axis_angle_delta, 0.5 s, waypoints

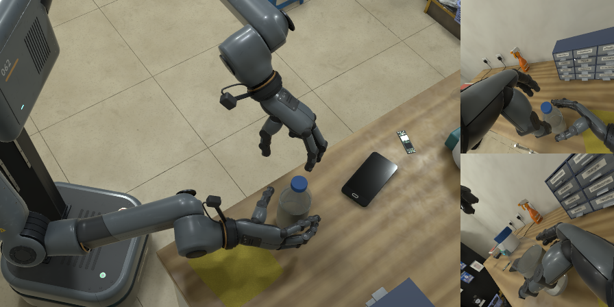R 714 -129 91, 47 86 -20, 87 -48 0, 96, tips 17 -11 122, 29 105 124, 6 106 125, -18 106 121. L 689 -104 249, 4 -26 -97, -99 14 -7, 70, tips 16 -4 123, 27 -90 125, 6 -90 125, -13 -41 67. Camera 679 -672 1121, -10 53 -84, 98 19 1

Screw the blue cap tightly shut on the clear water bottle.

right position: -3.6 -6.6 2.0; thumb: 0.0 0.0 0.0; index: 0.0 0.0 0.0; middle: 0.0 0.0 0.0; ring: 0.0 0.0 0.0
left position: -2.7 1.4 3.0; rotation: 0.41 0.88 -0.25 0.2; gripper: 7.0; thumb: 0.0 0.0 0.0; index: 0.0 0.0 0.0; middle: 0.0 0.0 0.0; ring: 0.0 0.0 0.0
